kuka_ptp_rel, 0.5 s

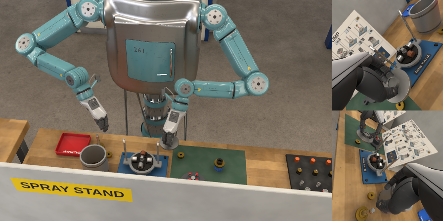R joints 33 61 -57 133 44 -56 21, 349 -170 147, 0 0 -100, 69 72 0, 19, tips 15 23 124, 16 70 126, 6 44 74. L joints 37 42 -73 131 10 -82 66, 353 111 113, 0 0 -100, -97 24 0, 22, tips 15 -29 124, 25 -68 125, 5 -64 125. Torso joints 393. Base. Camera 1250 199 1190, -70 -8 -71, -12 99 1

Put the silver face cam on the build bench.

R: PTP_REL {A1 4.61, A2 -22.95, A3 -5.49, A4 -4.27, A5 -11.35, A6 -15.84, A7 7.62}
R: GRIP(19.2)
L: PTP_REL {A1 -4.95, A2 19.39, A3 1.80, A4 -3.99, A5 1.59, A6 23.58, A7 -1.04}
L: GRIP(7.1)
